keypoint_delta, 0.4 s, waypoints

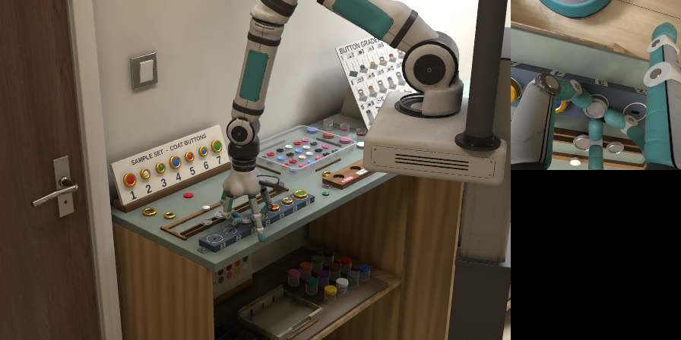R -33 931 1808, 0 100 0, -99 0 -11, 23, tips 0 -21 133, 98 -32 141, 11 16 132, -11 16 132, -89 -29 145. Base. Camera 955, 0 40 92, 100 1 0

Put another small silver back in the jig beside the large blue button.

R500507499485500499514500503t500504497i504499497m498498498r501499499l496499498 B500500500
